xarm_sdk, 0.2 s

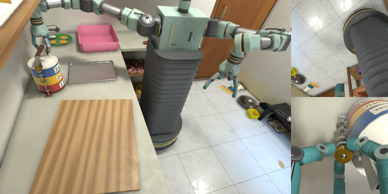R 3 -807 208, 0 -1 -100, 93 -36 0, 24, tips 0 -15 143, 20 8 146, -21 12 147. L 438 114 237, 0 0 -100, 0 -100 0, 142, tips 0 82 147, 71 -41 147, -71 -41 147. Base. Camera 987 -434 732, -70 20 -69, 18 98 10
right.set_servo_cartesian([2.8, -807.0, 208.4, 179.8, 0.3, 69.1])
right.set_gripper_position(146)
right.move_thumb(0.0, -15.1, 143.1)
right.move_index(19.5, 8.2, 145.9)
right.move_middle(-21.2, 11.9, 147.4)
left.set_servo_cartesian([438.1, 113.9, 237.4, -179.9, 0.1, 0.0])
left.set_gripper_position(850)
left.move_thumb(0.0, 82.0, 146.6)
left.move_index(71.1, -41.0, 146.5)
left.move_middle(-71.1, -41.0, 146.5)
base.move(0.0, 0.0, 0.0)

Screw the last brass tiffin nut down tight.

right.set_servo_cartesian([2.2, -811.3, 208.1, 179.9, 0.2, 99.6])
right.set_gripper_position(175)
right.move_thumb(0.0, -19.1, 143.1)
right.move_index(22.5, 9.2, 144.9)
right.move_middle(-23.2, 12.9, 146.4)
base.move(-0.2, 0.0, 0.0)
